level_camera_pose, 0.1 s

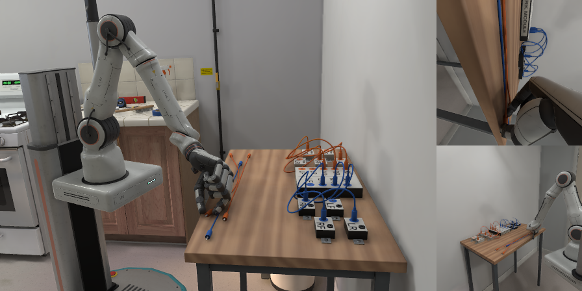R -52 472 977, -21 56 -80, 96 -4 -27, 6, tips 20 47 176, 22 87 178, 9 62 105, -14 57 94, -31 55 85. Base. Camera 1347, -2 28 96, 100 6 0
R487618494479556420596496473006t500500500i500500500m500500500r500500500l500500500 B500500500

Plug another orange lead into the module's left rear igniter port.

R487618494479556420596496473000t502508498i502493498m500500497r500500497l501501497
